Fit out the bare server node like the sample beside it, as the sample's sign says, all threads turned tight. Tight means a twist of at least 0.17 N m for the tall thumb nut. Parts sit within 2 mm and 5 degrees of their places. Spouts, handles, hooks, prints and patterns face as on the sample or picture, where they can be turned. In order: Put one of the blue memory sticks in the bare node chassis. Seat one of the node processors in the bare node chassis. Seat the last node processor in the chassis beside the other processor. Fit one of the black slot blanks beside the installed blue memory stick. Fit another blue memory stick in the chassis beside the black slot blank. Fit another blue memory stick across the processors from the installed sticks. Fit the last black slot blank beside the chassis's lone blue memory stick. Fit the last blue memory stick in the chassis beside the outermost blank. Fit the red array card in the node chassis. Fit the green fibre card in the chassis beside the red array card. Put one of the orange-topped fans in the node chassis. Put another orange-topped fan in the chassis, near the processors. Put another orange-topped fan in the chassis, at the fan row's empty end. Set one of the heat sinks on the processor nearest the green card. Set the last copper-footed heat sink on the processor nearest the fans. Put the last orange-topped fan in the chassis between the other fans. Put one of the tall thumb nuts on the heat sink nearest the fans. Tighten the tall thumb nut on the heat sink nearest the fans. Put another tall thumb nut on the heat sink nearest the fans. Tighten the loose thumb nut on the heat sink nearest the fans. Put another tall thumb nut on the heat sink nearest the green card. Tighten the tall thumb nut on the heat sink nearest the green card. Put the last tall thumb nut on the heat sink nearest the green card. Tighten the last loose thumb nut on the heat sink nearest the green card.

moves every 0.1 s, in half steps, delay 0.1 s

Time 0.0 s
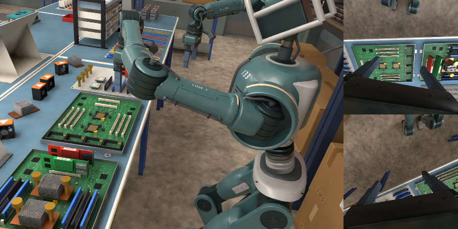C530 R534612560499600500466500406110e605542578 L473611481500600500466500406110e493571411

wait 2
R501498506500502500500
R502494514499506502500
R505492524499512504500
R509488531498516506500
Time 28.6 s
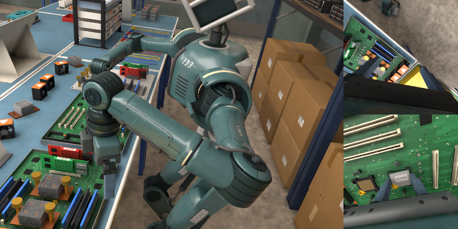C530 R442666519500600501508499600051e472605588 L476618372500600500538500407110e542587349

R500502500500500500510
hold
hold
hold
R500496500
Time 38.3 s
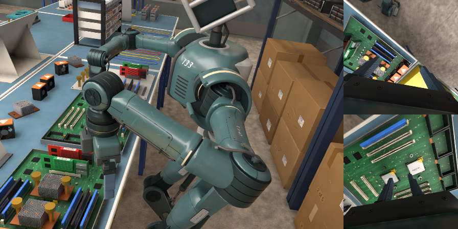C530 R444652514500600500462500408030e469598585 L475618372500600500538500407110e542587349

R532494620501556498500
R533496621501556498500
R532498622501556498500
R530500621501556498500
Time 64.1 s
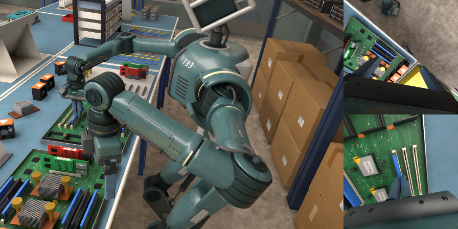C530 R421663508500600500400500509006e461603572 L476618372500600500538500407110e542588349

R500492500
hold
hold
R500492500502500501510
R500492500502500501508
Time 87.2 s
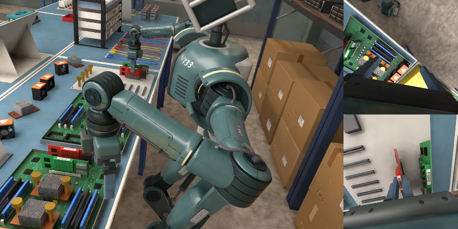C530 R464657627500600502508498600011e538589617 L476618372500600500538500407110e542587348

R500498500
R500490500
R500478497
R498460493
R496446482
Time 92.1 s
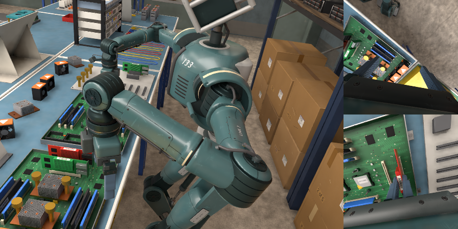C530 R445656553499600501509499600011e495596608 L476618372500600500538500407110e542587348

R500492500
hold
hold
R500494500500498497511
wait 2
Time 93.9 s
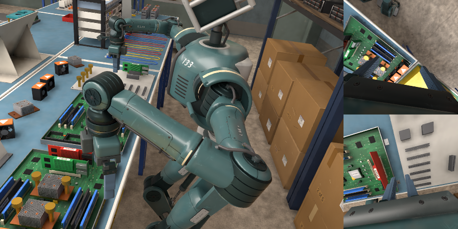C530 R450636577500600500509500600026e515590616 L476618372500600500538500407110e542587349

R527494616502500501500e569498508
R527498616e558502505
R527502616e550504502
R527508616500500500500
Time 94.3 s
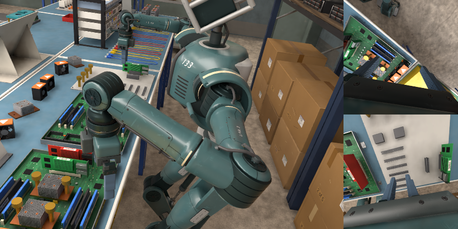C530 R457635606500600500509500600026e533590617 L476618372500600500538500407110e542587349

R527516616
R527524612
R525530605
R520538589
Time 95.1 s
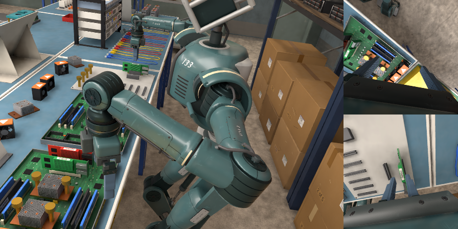C530 R466647643500600499509501600026e537589617 L476618372500600500538500407110e542588349

Re500502500
hold
R500500500500502500500
hold
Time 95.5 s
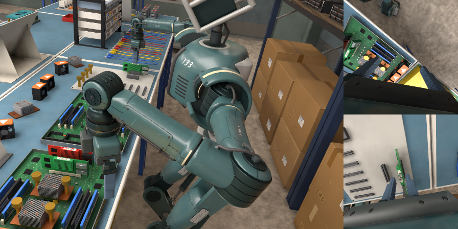C530 R466649643500600500509500600026e537590617 L476618372500600500538500407110e542587348

hold
R500508500502498501500
R498514499504498501500
R500520500
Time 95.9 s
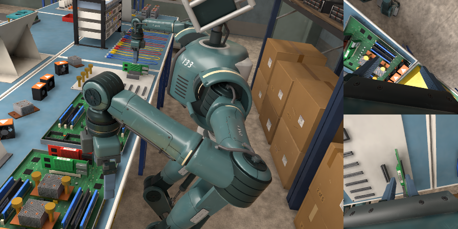C530 R466650643500600500509500600026e537590617 L476618372500600500538500407110e542587348

R500524500503500500500
R500524500
R500522500
R500516500
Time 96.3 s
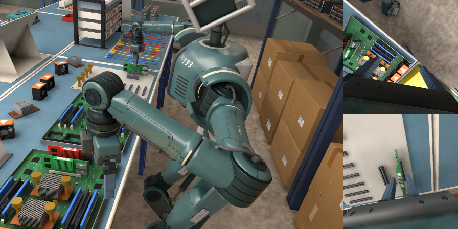C530 R466655643500600502509498600026e537590617 L476618372500600500538500407110e542587348

R500510500500500500474
hold
hold
R500500500
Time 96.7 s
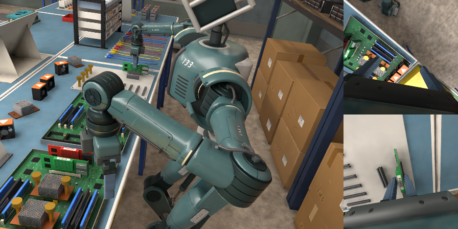C530 R466657643500600502509498600012e537590617 L476618372500600500538500407110e542587348

hold
hold
R500498500
R500490500
R500478500
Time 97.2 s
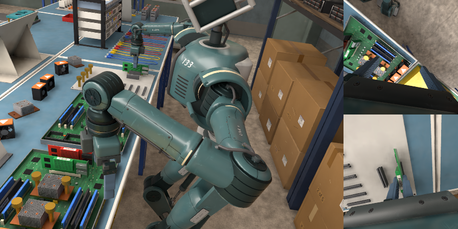C530 R466657643500600502509498600011e537590617 L476618372500600500538500407110e542587348

R498460496
R496442485
R491430459
R485430432
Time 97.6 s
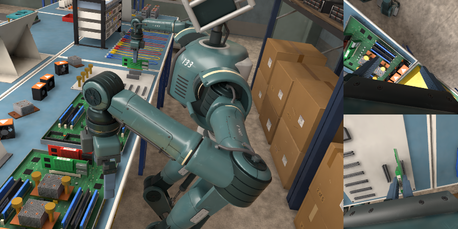C530 R465645639500600503509497600011e538589617 L476618372500600500538500407110e542587349

R479440410498500499500e494506501
R477450396
R476460391
R475470388497500500500
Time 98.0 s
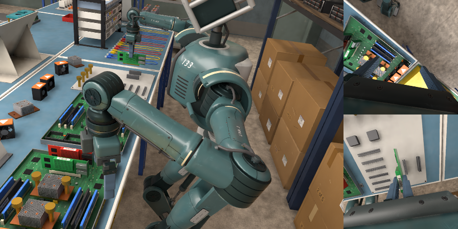C530 R461634621500600503509497600011e537590617 L476618372500600500538500407110e542588349

R475478385
R475482385
R475486385497500498500
R474490382
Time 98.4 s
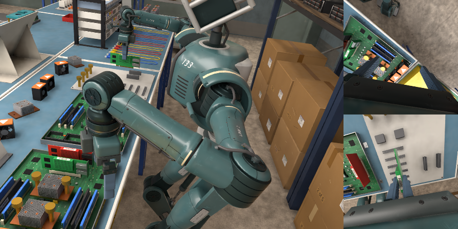C530 R456629596499600502509498600011e528589617 L476618372500600500538500407110e542588349

R473494384
R475498385
R476504384497500500500e416496476 Le500502500
R475510385
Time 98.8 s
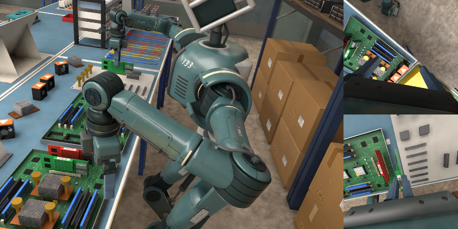C530 R450628570500600501509499600011e511590615 L475618372500600500538500407110e542588349

R475518388
R476532394498500499500
R482554415
R488572442
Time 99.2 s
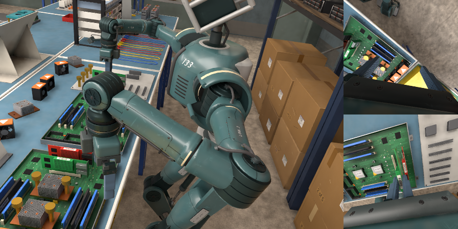C530 R444636544500600501509499600011e488592604 L475618372500600500538500407110e542588348

R494574471
R499566492
R502548501
R502528501
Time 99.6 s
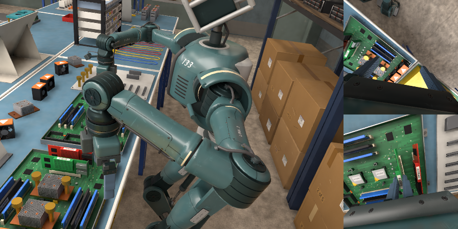C530 R444650540500600500509500600011e486596603 L475618372500600500538500407110e542588348

R500512500
hold
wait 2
R500502500
R500504500502500501500
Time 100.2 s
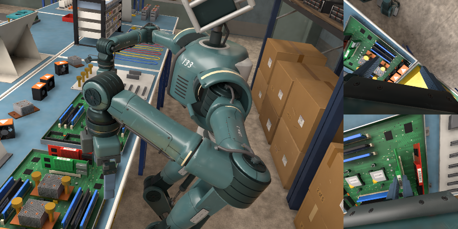C530 R444652540500600500509500600011e486597603 L476618372500600500538500407110e542588348

R502508501
R502510501
R500512500
R497512500
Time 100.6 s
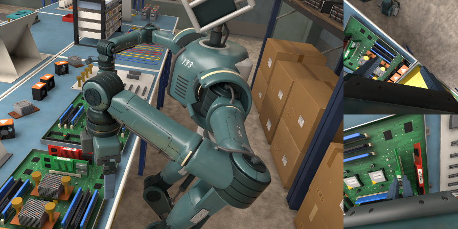C530 R444654540499600501509499600011e486598603 L476618372500600500538500407110e542588348

R497514500
R497512500
hold
hold
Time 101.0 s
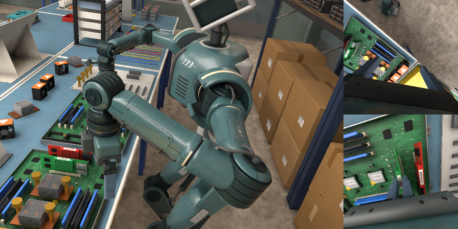C530 R444655540500600501509499600011e486598602 L476618372500600500538500407110e542588348

R499518502
R499522502
R499526502
R499532502
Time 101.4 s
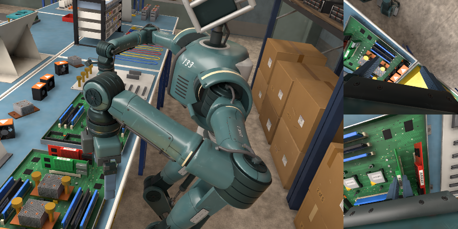C530 R444655540500600501509499600011e486598602 L476618372500600500538500407110e542588349

R499534502
Re500500500
hold
hold
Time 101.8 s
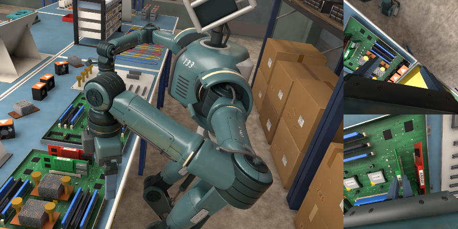C530 R444655540499600501509499600011e486598602 L476619372500600500538500407110e542588349

R500526500
R500516500
R500504500
R500494500
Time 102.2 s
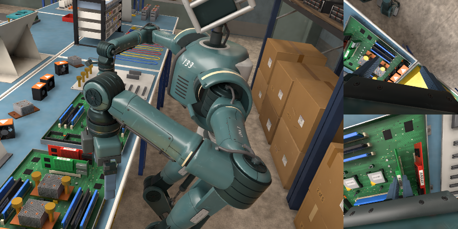C530 R444655540499600501509499600011e486597603 L476618372500600500538500407110e542588348

R500492500
hold
hold
hold
R500492500500500500511
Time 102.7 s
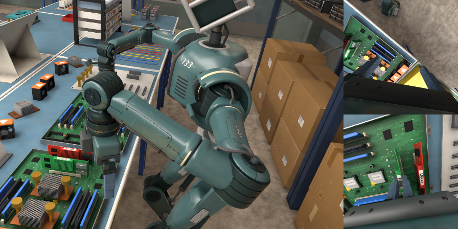C530 R444655540499600501509499600011e486597603 L475618372500600500538500407110e542588349

hold
hold
hold
R500500500
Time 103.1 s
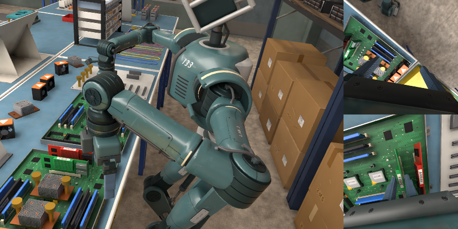C530 R444654540499600501509499600022e486597603 L476618372500600500538500407110e542588348

R500492500
R500478500
R502462501
R500452500
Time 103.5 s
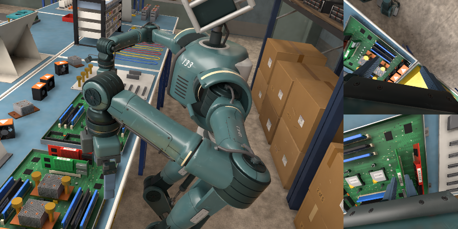C530 R444651540499600501509499600022e486596603 L476618372500600500538500407110e542588348

R500450500
R500458500
R500472500
R498486499
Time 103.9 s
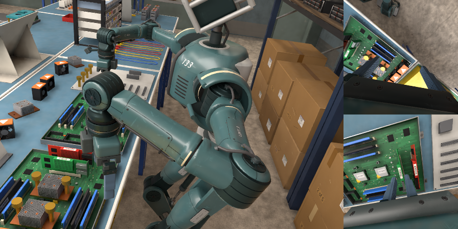C530 R444641540499600501509499600022e486593603 L476618372500600500538500407110e542588348

hold
R500500500
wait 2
B500499502
B499498510
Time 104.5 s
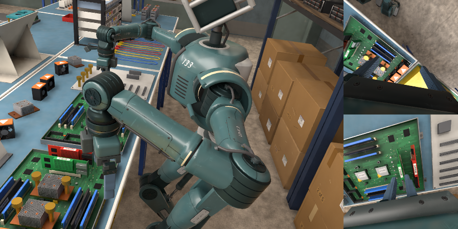C530 R444639540499600501509499600022e485593603 L476618372500600500538500407110e542588349

B498496521
B498493532
B497491542
B496489551
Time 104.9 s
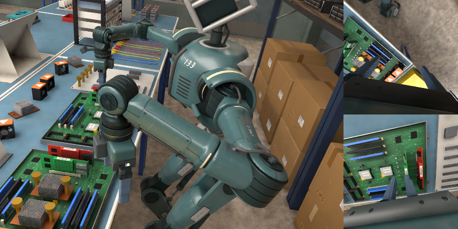C530 R440640534499600501501499600022e479593600 L485618369500600500544500410110e550588350

B496488558
B496486565
B495485571
B495484575
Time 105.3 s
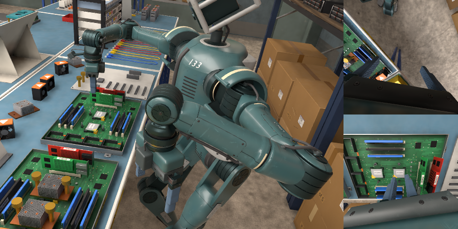C530 R433640516499600501480499598022e456593588 L512618365500600500563500422110e582588361

B495483577
B495483578
B494484577
B495484574
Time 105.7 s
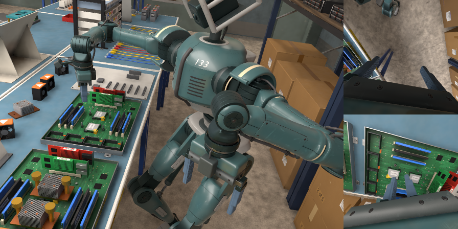C530 R430640498499600500460499592022e439593575 L538618366500600500577500437110e605588374

B495485571
B496486565
B496488558
B496489550
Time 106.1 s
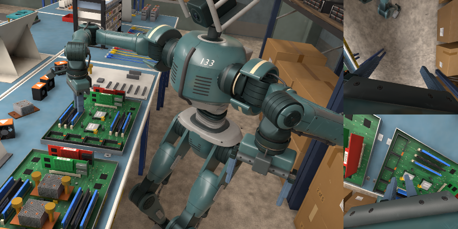C530 R431640479499600500442499581022e423593556 L565618373500600500589500454110e628588396

B497491541
B498493531
B499496521
B499498510
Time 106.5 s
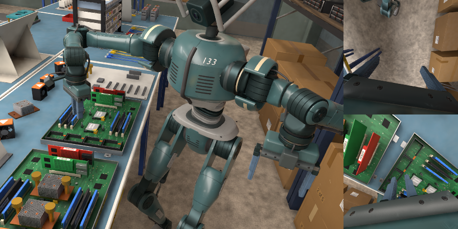C530 R433640469499600500432499574022e415593542 L579618379500600500594500466110e641588413

hold
hold
hold
hold
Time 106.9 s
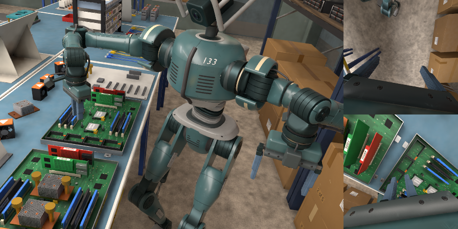C530 R433640468499600500432499573022e415593541 L579618380500600500594500466110e641588413

hold
R493492500
R483486500500502500532
R462484502500506500500
R436484503500508500500
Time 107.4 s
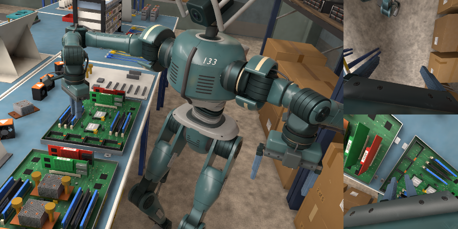C530 R431638468499600500433499574023e415592542 L579618380500600500594500466110e641588413

R409488506500512500500
R389494506500516500500
R376502506500516500500
R372508506499516502500
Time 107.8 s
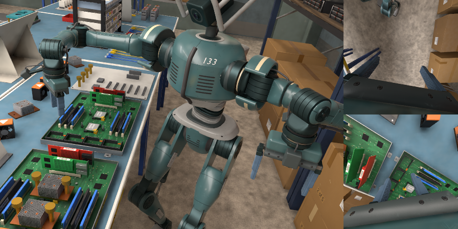C530 R413635469500600500440500580054e415592544 L579618380500600500594500466110e641588413

R372516506499518502500
R374522507500518503500
R378532508502516501500
R386540506502514501500
